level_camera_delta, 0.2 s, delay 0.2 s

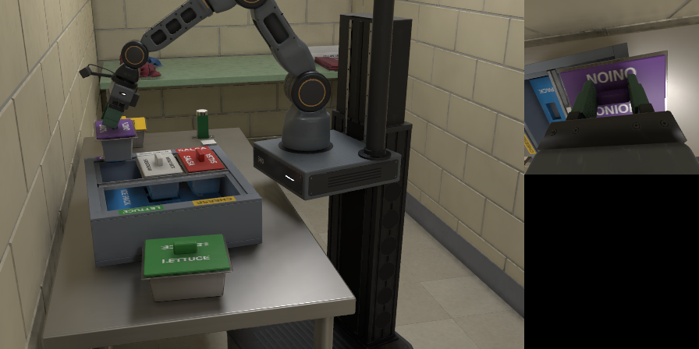R -407 405 1538, -41 91 -11, -28 -1 96, 48. Base. Camera 639, 0 34 94, 100 1 0

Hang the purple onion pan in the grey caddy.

R514498431499498500490 B500500500
